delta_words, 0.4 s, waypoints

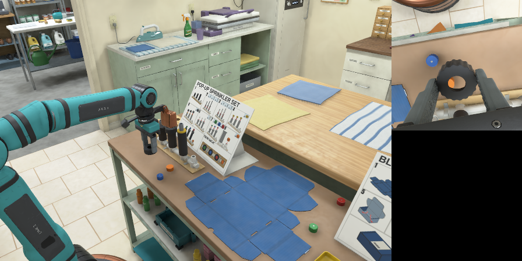R -216 665 1057, 0 100 0, -66 0 75, 53. Base. Camera 793, -2 49 87, 100 4 0

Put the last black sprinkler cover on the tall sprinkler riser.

R right 4 up 63 ccw 42 close 12 B500500500
